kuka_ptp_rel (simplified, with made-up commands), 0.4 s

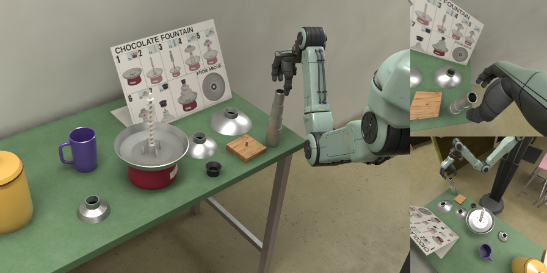R joints 33 40 99 2 -102 -2, 650 -344 271, 0 0 -100, 87 -50 -1, 77, tips 19 8 149, 31 104 150, 8 104 150, -13 48 79. Torso joints 741. Camera -256 853 1128, 59 -54 -60, -65 -76 5

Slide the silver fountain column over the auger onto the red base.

PTP_REL {A1 0.04, A2 -4.45, A3 -1.92, A4 0.00, A5 6.36, A6 -0.25}
GRIP(50.8)
SET_thumb({thumb_x 0.0, thumb_y 15.0, thumb_z 0.0})
SET_index({index_x 0.0, index_y -12.5, index_z 0.0})
SET_middle({middle_x -0.2, middle_y -14.4, middle_z 0.0})
